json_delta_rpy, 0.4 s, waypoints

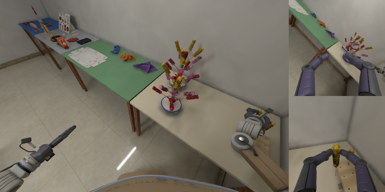R 347 -672 247, 43 -86 -29, -90 -44 -1, 15, tips 0 -17 145, 0 14 146. L 347 313 273, 83 -53 -16, -28 -65 71, 41, tips 0 29 146, 0 -29 147. Base. Head -6 49. Camera 90 -8 764, 66 -7 -75, -10 -99 0

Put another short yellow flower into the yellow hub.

{"right": {"position": {"x": 96.7, "y": 80.9, "z": 71.0}, "rotation": {"roll": 4.9, "pitch": 0.4, "yaw": 19.3}, "grip": 0.00, "thumb": {"thumb_x": 0.0, "thumb_y": 8.1, "thumb_z": -3.0}, "index": {"index_x": 0.0, "index_y": -9.6, "index_z": -3.7}}, "left": {"position": {"x": 0.1, "y": -0.2, "z": 0.1}, "index": {"index_x": 0.0, "index_y": 0.1, "index_z": 0.1}}, "base": {"forward": -0.2, "left": 0.0, "turn_left": 0.0}, "head": {"pan": -0.1, "tilt": 0.1}}
